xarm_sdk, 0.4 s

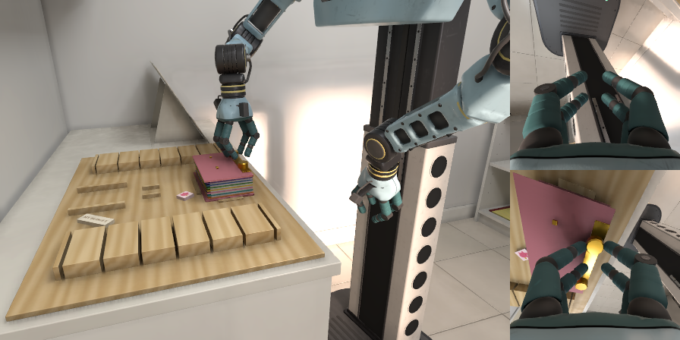R 319 -144 879, 0 7 -100, -99 -13 -1, 22, tips 18 -19 131, 19 20 131, -19 17 131, -19 -19 131. L 74 86 760, -31 -35 -88, 22 -93 29, 19, tips 19 18 131, 19 -18 131, -19 -18 131, -19 18 131. Base. Camera 666 633 1140, -43 -84 -34, -89 46 -2
right.set_servo_cartesian([319.2, -144.3, 878.6, -179.6, 3.9, -82.7])
right.set_gripper_position(170)
right.move_thumb(18.3, -19.0, 131.1)
right.move_index(18.6, 19.6, 131.0)
right.move_middle(-18.6, 17.2, 130.9)
right.move_ring(-18.6, -18.7, 130.6)
left.set_servo_cartesian([73.8, 86.1, 760.0, 161.7, 21.5, 6.5])
left.set_gripper_position(148)
left.move_thumb(18.6, 17.6, 130.7)
left.move_index(18.6, -18.1, 130.8)
left.move_middle(-18.6, -18.1, 130.9)
left.move_ring(-18.6, 18.1, 131.1)
base.move(0.0, 0.0, 0.0)

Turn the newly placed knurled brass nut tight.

right.set_servo_cartesian([319.1, -144.2, 878.6, -179.6, 3.9, -82.7])
right.set_gripper_position(183)
right.move_thumb(18.3, -20.3, 131.0)
right.move_index(18.6, 20.6, 131.0)
right.move_middle(-18.6, 9.5, 130.9)
right.move_ring(-18.6, -13.5, 131.1)
left.set_servo_cartesian([73.7, 86.3, 760.0, 161.8, 21.5, 6.5])
left.set_gripper_position(151)
left.move_thumb(18.6, 17.8, 130.5)
left.move_index(18.6, -18.4, 130.4)
left.move_middle(-18.6, -18.4, 130.4)
left.move_ring(-18.6, 18.1, 130.4)
